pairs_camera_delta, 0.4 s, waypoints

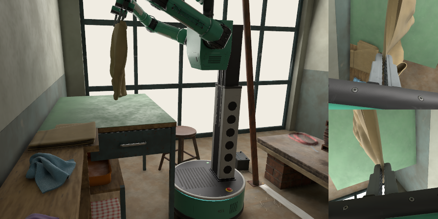R -353 -607 1741, -31 94 15, -91 -25 -33, 5. L -268 -537 1471, -31 94 15, 91 25 32, 5. Base. Camera 1225, 1 -97 -25

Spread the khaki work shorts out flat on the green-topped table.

R: position x=-32 y=+2 z=-7 rotation rx=-1.2 ry=-1.5 rz=+5.1 grip=+2 | L: position x=-31 y=+2 z=-10 rotation rx=-1.9 ry=-1.1 rz=+4.7 grip=+1 | base forward=+0 left=+0 turn_left=+0.0
